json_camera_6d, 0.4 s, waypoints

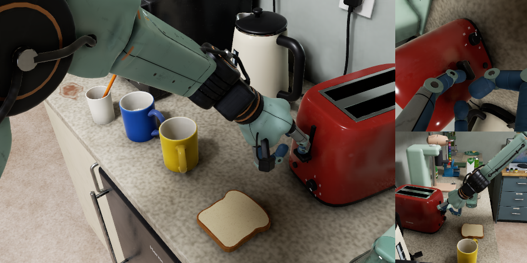R 187 30 728, 69 44 57, -61 -6 79, 10, tips 0 0 147, 17 10 108, -17 10 109. Camera 615, -5 -77 -64
{"arm": {"position": [0.187, 0.030, 0.728], "rotation": [-0.384, 0.895, -0.228, -0.614, -0.062, 0.787], "gripper": 0.010, "thumb": [0.000, 0.000, 0.147], "index": [0.017, 0.010, 0.108], "middle": [-0.017, 0.010, 0.109]}}

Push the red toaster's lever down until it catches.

{"arm": {"position": [0.189, 0.045, 0.741], "rotation": [-0.387, 0.893, -0.232, -0.615, -0.062, 0.786], "gripper": 0.010, "thumb": [0.000, 0.000, 0.147], "index": [0.017, 0.010, 0.109], "middle": [-0.016, 0.009, 0.109]}}
